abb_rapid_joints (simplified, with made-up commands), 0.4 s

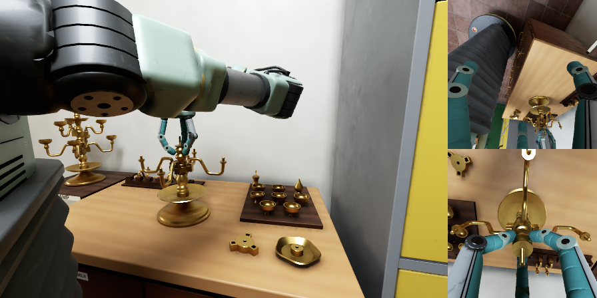R joints 65 77 -44 127 -137 142 149, 337 -393 1093, 0 0 -100, 91 42 0, 24, tips 0 -20 145, 17 10 145, -18 10 145. L joints 89 30 -64 106 -116 125 40, 429 73 1153, -14 -28 -95, 99 4 -15, 142, tips 0 82 147, 71 -41 147, -71 -41 147. Torso joints 430. Base. Camera -235 -218 1198, 86 -47 -18, -48 -87 -2
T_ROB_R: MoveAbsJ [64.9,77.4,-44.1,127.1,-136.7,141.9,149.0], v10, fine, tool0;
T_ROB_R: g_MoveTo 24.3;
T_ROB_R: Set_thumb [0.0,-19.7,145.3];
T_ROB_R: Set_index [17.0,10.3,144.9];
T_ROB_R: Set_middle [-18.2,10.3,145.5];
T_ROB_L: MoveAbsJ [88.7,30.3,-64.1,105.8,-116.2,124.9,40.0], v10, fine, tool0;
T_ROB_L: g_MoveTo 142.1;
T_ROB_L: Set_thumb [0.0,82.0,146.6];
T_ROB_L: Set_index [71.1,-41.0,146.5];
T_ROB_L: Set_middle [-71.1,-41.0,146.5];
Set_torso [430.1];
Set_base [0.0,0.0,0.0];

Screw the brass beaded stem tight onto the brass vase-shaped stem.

T_ROB_R: MoveAbsJ [64.7,77.1,-43.8,127.0,-137.1,142.4,151.5], v10, fine, tool0;
T_ROB_R: g_MoveTo 9.4;
T_ROB_R: Set_thumb [0.0,-4.2,137.3];
T_ROB_R: Set_index [-3.0,1.6,133.4];
T_ROB_R: Set_middle [1.9,-2.4,132.5];
Set_base [0.1,0.1,0.0];
